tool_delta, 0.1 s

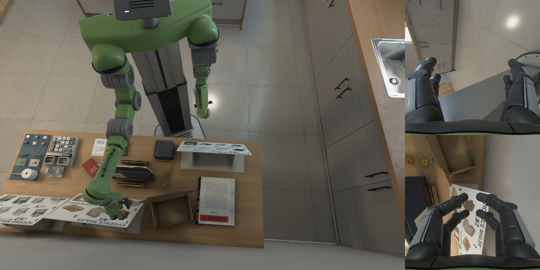R -369 1074 42, 10 97 -22, -3 -22 -98, 14, tips 19 -15 147, 18 15 146, -18 14 146, -18 -14 147. L -31 1500 900, -15 57 81, 17 82 -55, 126, tips 19 74 147, 18 -74 146, -18 -74 147, -18 74 147. Base. Camera 2199, 0 93 36, 100 0 0

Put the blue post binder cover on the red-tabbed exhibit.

R489485518508482505501t500500500i500500500m500500500r500500500 L500500500t500500500i500500500m500500500r500500500 B500500500
